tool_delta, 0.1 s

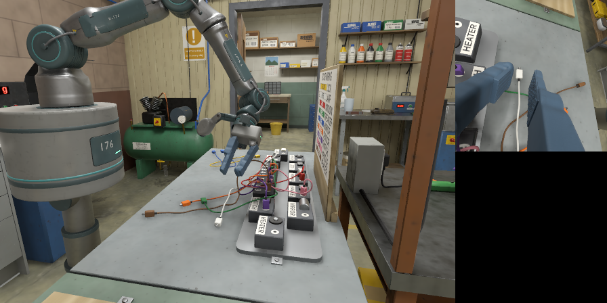R -7 240 719, -37 68 -63, -91 -13 39, 26. Base. Camera 1237, 0 25 97, 100 2 0

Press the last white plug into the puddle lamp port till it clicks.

R473510542512514503500 B500500500
